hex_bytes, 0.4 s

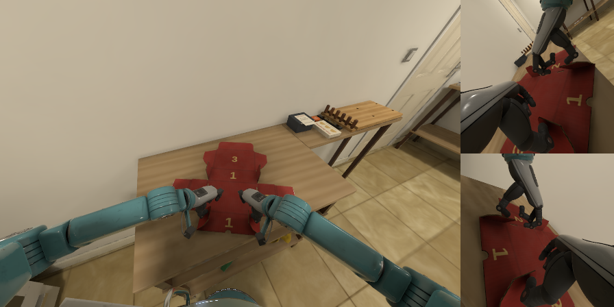R 65 534 266, -7 99 11, -53 -13 84, 26, tips 18 18 106, 16 75 107, 6 44 75. L -68 533 277, 9 99 9, -66 13 -74, 25, tips 18 -19 106, 16 -75 108, 6 -44 74. Base. Camera 583, 0 69 72, 100 0 0

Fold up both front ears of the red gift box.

8518219C07857B99D8B7B7E67F57FF8008008008008008008547DE9C68747B963AB847E3812805800800800800800800800800800
